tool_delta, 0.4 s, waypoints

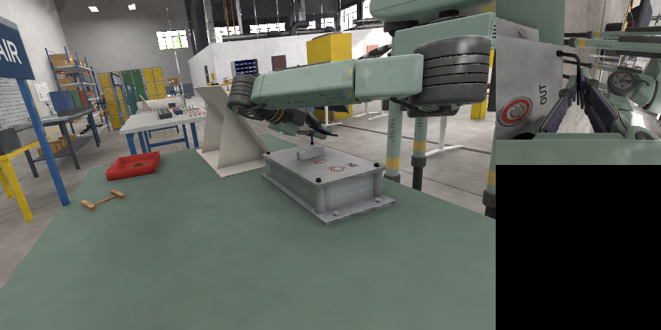R 175 165 721, 76 52 40, 45 -86 25, 4. Base. Camera 1139, -4 30 95, 99 12 0

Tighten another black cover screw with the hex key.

R500506497500500500496 B500500500
